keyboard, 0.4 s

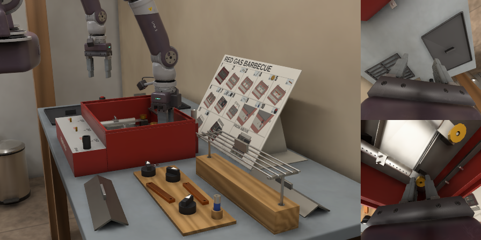R -49 367 1203, 0 100 -1, 40 1 92, 24. L -323 261 1628, 0 100 -1, -96 0 29, 64. Base. Camera 439, 0 27 96, 100 2 0

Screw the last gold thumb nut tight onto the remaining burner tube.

R> s1 e19 x3
